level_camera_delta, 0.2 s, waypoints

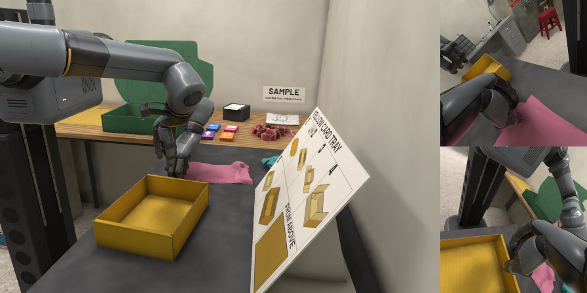R -136 297 707, 0 100 0, -47 -1 88, 35, tips 17 21 124, 26 72 125, 6 72 125, -15 73 121. L -126 418 855, 1 100 2, 52 -2 85, 27, tips 17 -25 123, 25 -68 124, 6 -69 124, -15 -69 121. Base. Camera 444, 0 35 93, 100 -1 0

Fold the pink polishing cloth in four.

R500500500500500500501t500500500i500500500m500500500r500500500 L499507501500502500501t500500500i500499501m500500500r500500500 B500500500
